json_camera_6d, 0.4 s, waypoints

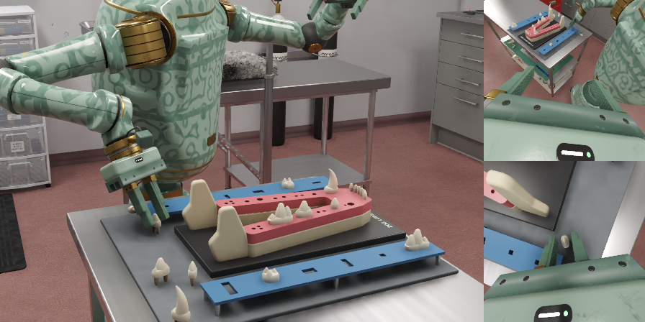R -158 103 1213, 41 91 0, -60 27 -76, 27. L 228 -372 1675, -42 75 -51, -84 -10 54, 110. Base. Camera 531, 1 -95 -32
{"right": {"position": [-0.158, 0.103, 1.213], "rotation": [0.688, -0.313, -0.655, -0.597, 0.268, -0.756], "gripper": 0.027}, "left": {"position": [0.228, -0.372, 1.675], "rotation": [-0.352, -0.656, -0.668, -0.836, -0.101, 0.540], "gripper": 0.110}, "base": [0.000, 0.000, 0.000]}

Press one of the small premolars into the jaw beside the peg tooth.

{"right": {"position": [-0.158, 0.103, 1.213], "rotation": [0.688, -0.314, -0.654, -0.597, 0.268, -0.756], "gripper": 0.000}, "left": {"position": [0.228, -0.372, 1.675], "rotation": [-0.352, -0.656, -0.668, -0.836, -0.101, 0.540], "gripper": 0.110}, "base": [0.000, 0.000, 0.000]}
